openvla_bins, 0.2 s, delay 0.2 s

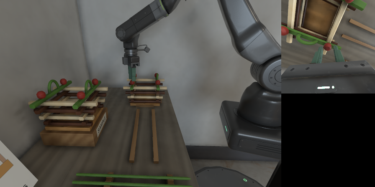R -46 -85 772, 2 92 40, 40 36 -84, 33. Base. Camera 397, -1 -92 -40

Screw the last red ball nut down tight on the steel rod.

140 105 117 128 128 128 75 128 128 128
